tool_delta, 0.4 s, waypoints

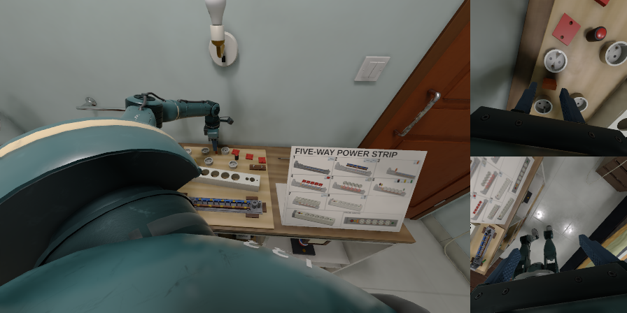R 381 162 4, 0 100 0, 68 0 -73, 110. L -103 537 628, 0 100 0, 5 0 -100, 44. Base. Head 47 45. Camera 600, 0 70 71, 100 0 0

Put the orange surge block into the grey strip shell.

R500500500 L502501525500500499500 B500500500
